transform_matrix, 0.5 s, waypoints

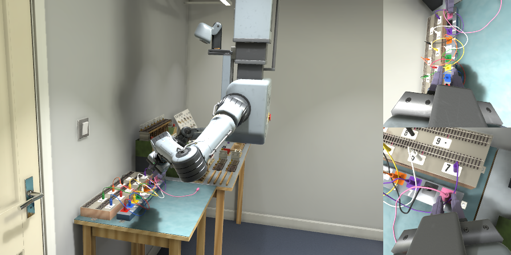R 497 -216 60, 46 27 -85, 50 -87 0, 22. L 405 139 199, 47 -54 -70, -78 11 -61, 22. Base. Camera -160 1652 735, 24 -95 -20, -97 -25 3
right matrix: 0.736 0.498 0.458 0.497 0.420 -0.867 0.268 -0.216 0.531 -0.005 -0.848 0.060; gripper: 0.022
left matrix: -0.413 -0.782 0.467 0.405 -0.831 0.114 -0.544 0.139 0.372 -0.613 -0.697 0.199; gripper: 0.022
base: 0.000 0.000 0.000

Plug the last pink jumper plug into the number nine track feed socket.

right matrix: 0.718 0.498 0.486 0.472 0.411 -0.867 0.281 -0.255 0.562 -0.002 -0.827 0.161
left matrix: -0.933 -0.122 0.338 0.360 -0.333 0.643 -0.689 0.022 -0.133 -0.756 -0.641 0.201
